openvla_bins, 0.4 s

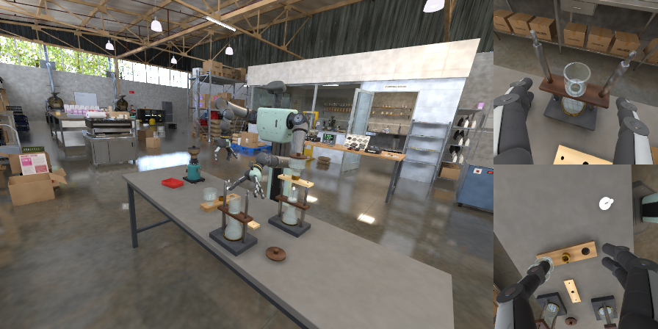R -170 -42 1478, -9 97 24, 81 -7 58, 82, tips 0 -50 145, 23 48 147, 0 49 147, -23 101 131. L -17 135 1040, -45 71 -54, -86 -18 48, 126, tips 0 75 145, 23 -73 147, 0 -74 146, -23 -101 130. Base. Camera 640, 7 -96 -25

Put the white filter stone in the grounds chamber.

128 128 128 128 128 128 167 128 128 128 128 128 128 128 128 128 128 128 128 127 129 170 128 139 131 214 128 117 128 128 139 128 128 139 128 128 128 128 128 128 128
